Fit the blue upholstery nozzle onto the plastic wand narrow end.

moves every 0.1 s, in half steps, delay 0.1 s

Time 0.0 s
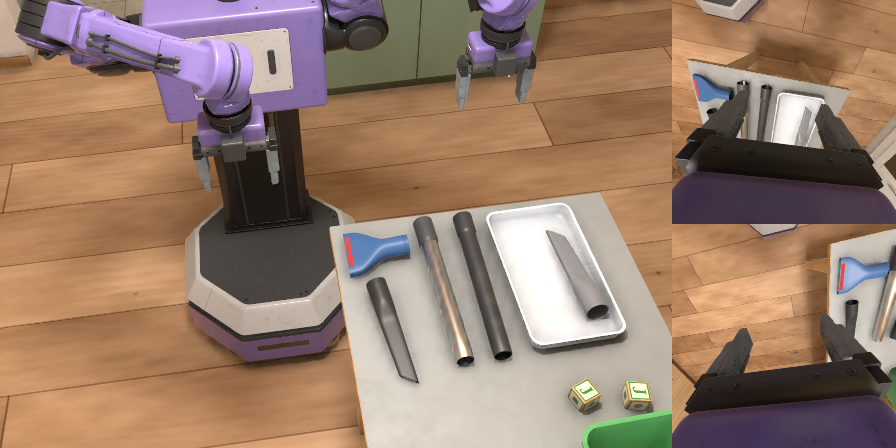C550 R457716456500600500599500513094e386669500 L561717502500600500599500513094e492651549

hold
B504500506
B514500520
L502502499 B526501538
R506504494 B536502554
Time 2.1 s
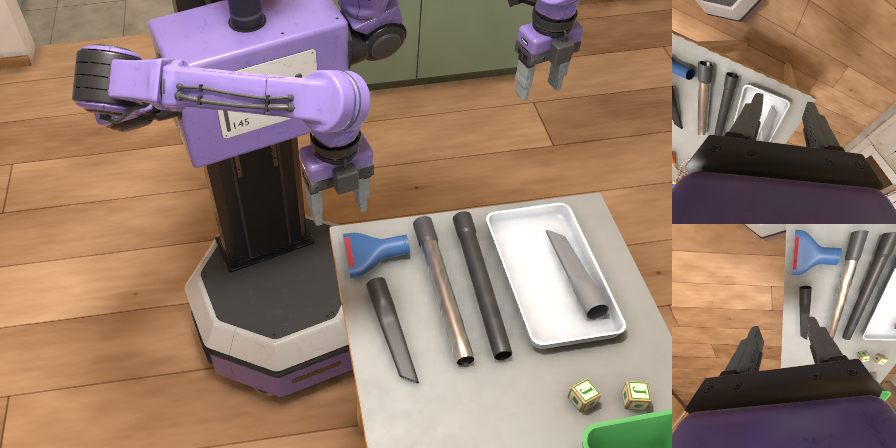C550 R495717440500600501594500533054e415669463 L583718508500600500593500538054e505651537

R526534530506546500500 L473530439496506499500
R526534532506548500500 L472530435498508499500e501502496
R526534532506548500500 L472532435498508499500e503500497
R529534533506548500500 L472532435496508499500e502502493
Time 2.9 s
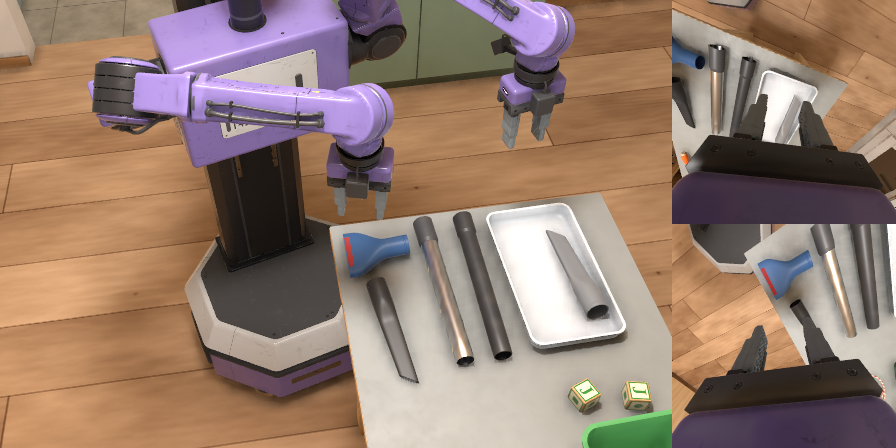C550 R505729451502600508597500477050e421673461 L573729486502600497595500530045e505653532

R529534533505546496500 L470532436496508499500e525498499
R529534533505548496500 L472532435496508499500e522502491
R528536531507548496500 L472530435496508499500e526502490
R528536531507548496500 L470532436496508499500e524506484
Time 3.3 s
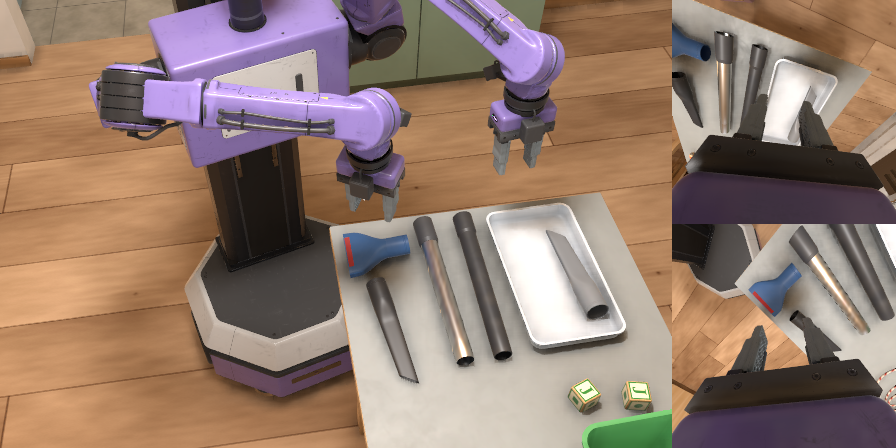C550 R509734456505599510589500455050e423675460 L569734476502600495597500526045e507653532

R528536529505548496500 L472530435
R528536531505548496500 L470532436498506499500
R528536529505548494500 L472532435498508499500e520512475
R527538527505548494500 L470534436496508499500e524512476
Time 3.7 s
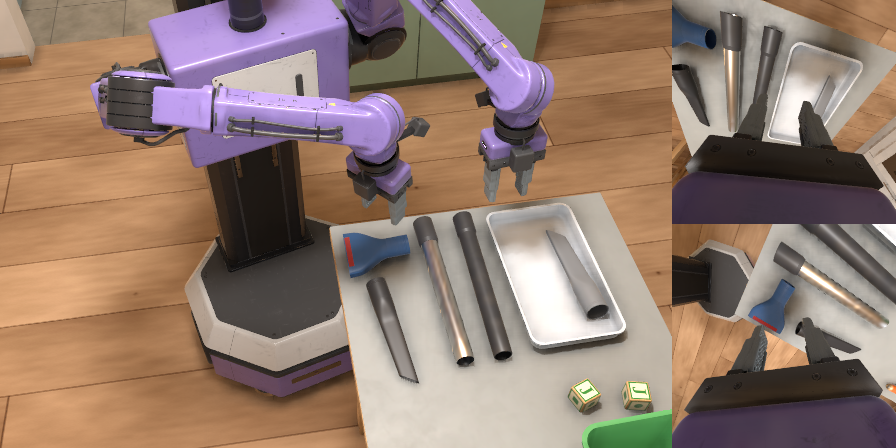C550 R514740461510599511574500432050e425677460 L565739466502600493597500522045e510654528

R527538525505548494500 L472534437496508499500
R527540525505548494500 L473536439496508499500
R524542522504548493500e509502503 L474542441496508499500e522518468
R520546519502548493500e509502503 L474546443496508499500e527520471
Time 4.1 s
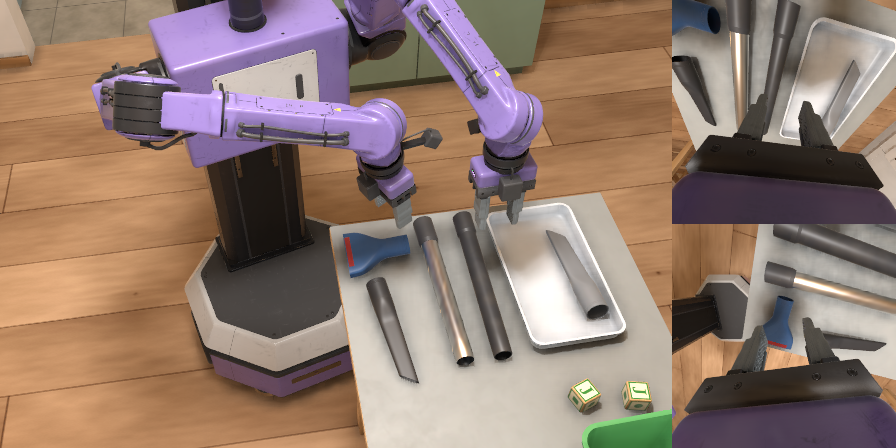C550 R519746465516598510552500415050e427678459 L560745455502600491598499518045e514657523

R515548514502548493500e507502502 L480554454496506501500e525520471
R511550509502546493500e506504500 L486560467496506501500
R507546504502542493500 L492560480496506501500
R504540501501536496500 L495554489496506499500
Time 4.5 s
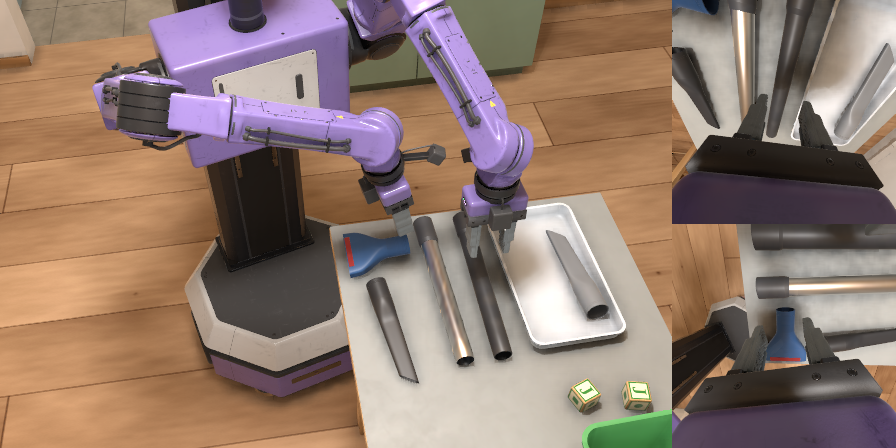C550 R521756467522597506524500403050e428679460 L557755447501599489599500513045e518661517

R500534500501526498500 L497542497498504499500
R500530500499516498500 L498532501
R498522501
R500512500 L500510500
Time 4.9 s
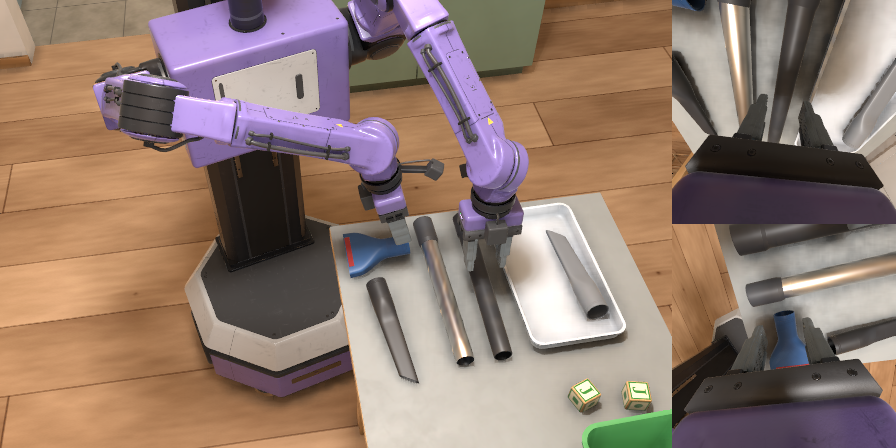C550 R521761467524597503513500401050e429680460 L556761447502599488599500512045e519663515

hold
hold
hold
R500518500 L500518500
R500540500502500499500 L500538500
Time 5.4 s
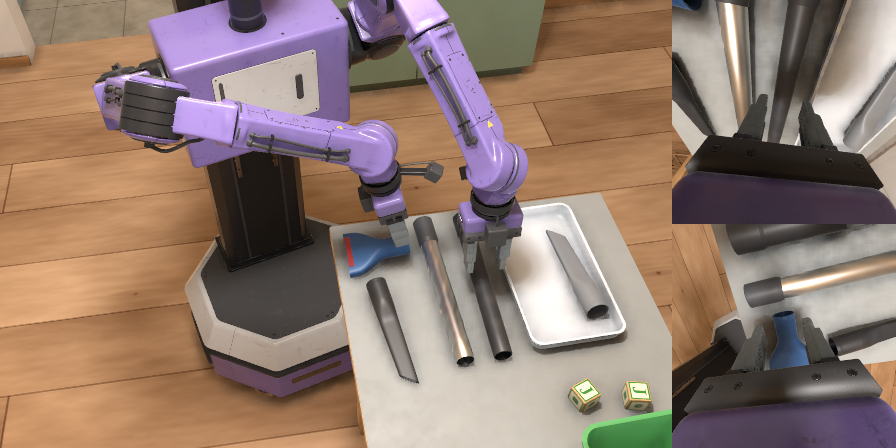C550 R522762467524597503512500401050e429680459 L556762447502599488599500512045e519663514

R500560500 L500558500
R500568500 L500566500
R500560500 L500560500
R500546500 L500546500
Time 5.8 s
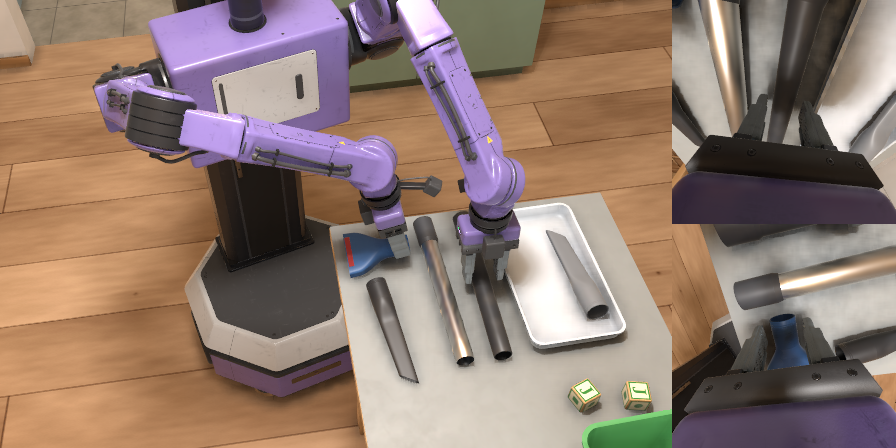C550 R522771467524597504512501401050e431684458 L556771447501599489599500512045e521666512

R500528500 L500528500
R500516500
L500506500
hold
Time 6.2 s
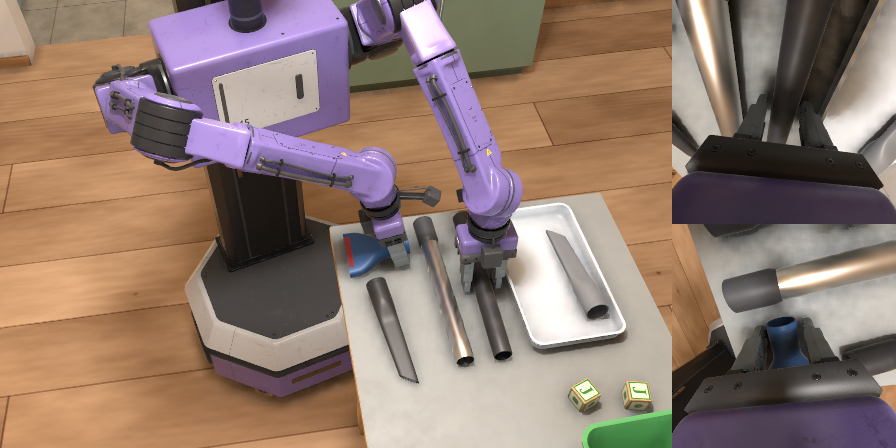C550 R522776467524597504512501401050e433686457 L556776447502599488599500512045e522668509

hold
R500500500500500500460 L500500500500500500460
R500500500500500500460 L500500500500500500460
R500500500500500500460 L500500500500500500469
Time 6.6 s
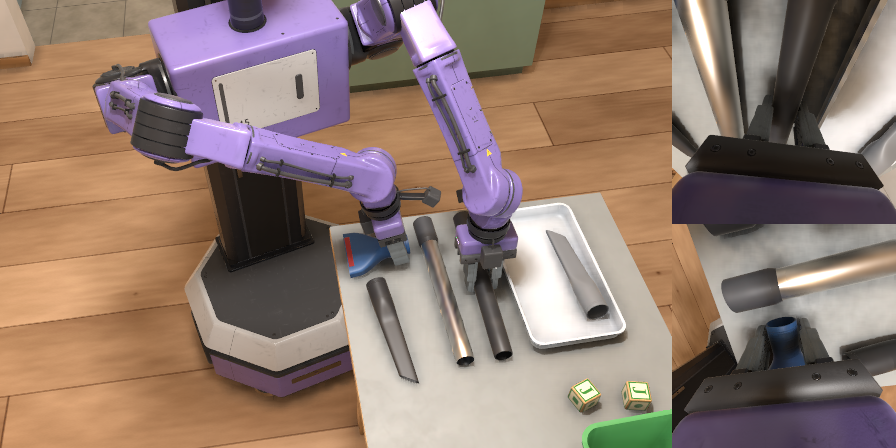C550 R522776467524597504512501401035e433687457 L556776447502599488599500512031e522669509

R500500500500500500490
R500500500500500500490
R500500500500500500490
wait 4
R498478501 L498480501
R498456501500498500500 L498460501500502500500
R498428499498492501500 L499432502500506500500
